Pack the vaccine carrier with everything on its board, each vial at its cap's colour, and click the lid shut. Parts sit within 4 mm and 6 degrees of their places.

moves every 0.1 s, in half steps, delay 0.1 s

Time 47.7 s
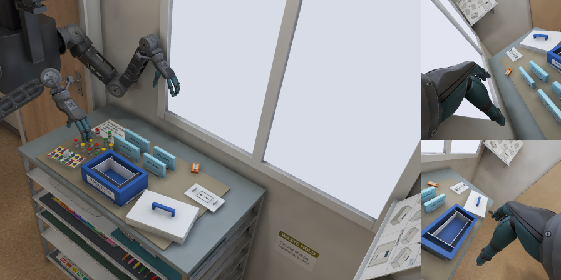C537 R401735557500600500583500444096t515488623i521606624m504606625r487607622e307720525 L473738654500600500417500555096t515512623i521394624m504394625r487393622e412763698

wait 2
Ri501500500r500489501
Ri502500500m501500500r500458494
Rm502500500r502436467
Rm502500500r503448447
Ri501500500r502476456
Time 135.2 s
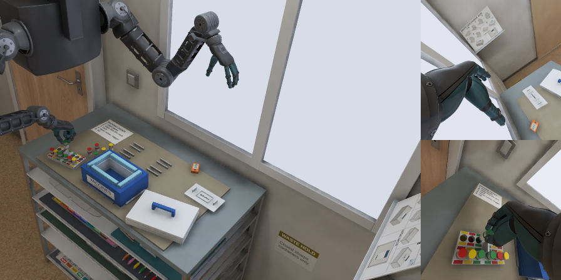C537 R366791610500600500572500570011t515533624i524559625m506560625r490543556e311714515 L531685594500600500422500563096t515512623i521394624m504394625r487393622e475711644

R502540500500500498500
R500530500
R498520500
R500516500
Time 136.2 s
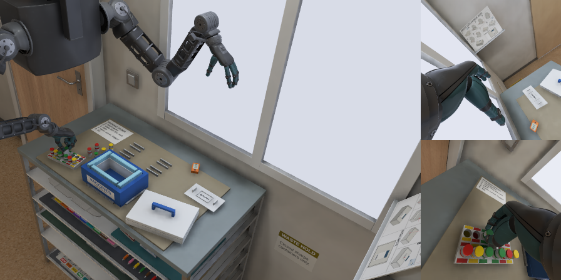C537 R366802610501600498572500570011t515533624i524559625m506560625r490543556e312717518 L531685594500600500422500563096t515512623i521394624m504394625r487393622e475711644

R500494500t500496500i500504500m500504500
R500472500t500496500i500507500m500506500r500499502
R504454499500498500500t501499500i500503500m500502500r500498505
R518462497500484500500t501496500i500505500m500504500r500497506
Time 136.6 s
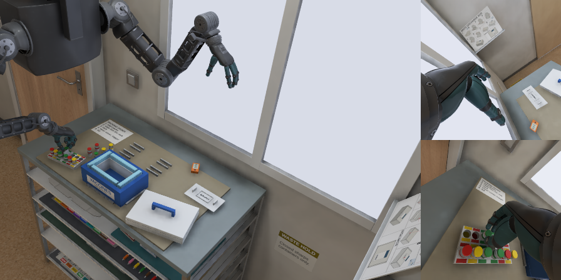C537 R366799610501600498572500569019t514529624i524563625m506564625r490543556e311716517 L531685594500600500422500563096t515512623i521394624m504394625r487393622e475711644

R538482496500468500500r500498506
R562496493500450502500r500499505e607504461
R575500491500438502500r500500504e634500463
R583502489502432502500e665486465
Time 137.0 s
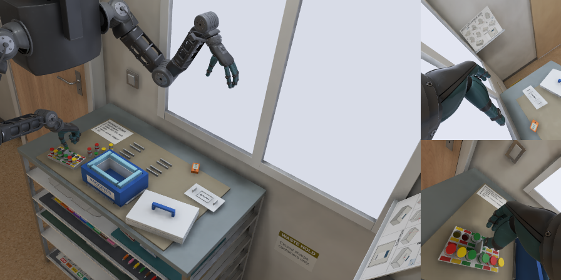C537 R373794609501600498555501583027t515526624i524568625m506568625r490540563e324716511 L531686594500600500422500563096t515512623i521394624m504394625r487393622e475711644

R583506489502430502500e696464472
R583508487502432502500r500500501
R579508486500436502500e677438509
R567506488500446502500e623456524
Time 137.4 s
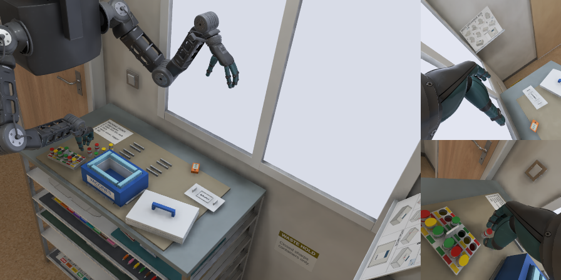C537 R390795607501600500508500600027t515525624i524568625m506568625r490540566e362709506 L531685594500600500422500563096t515512623i521394624m504394625r487393622e475711644

R550504494500460502500
R530502495500476500500
R514502498500490500500
hold
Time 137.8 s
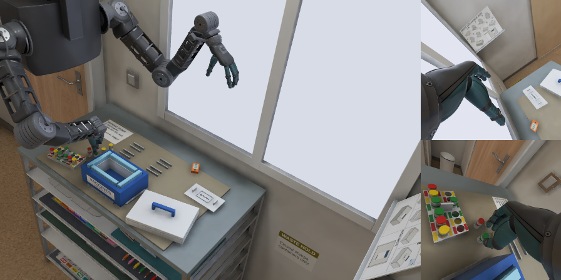C537 R401796605500600500477500597028t515525624i524568625m506568625r490540566e381702510 L531685594500600500422500563096t515512623i521394624m504394625r487393622e475711644

hold
hold
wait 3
R501516504
R499532506t500505500i500495500m501495500
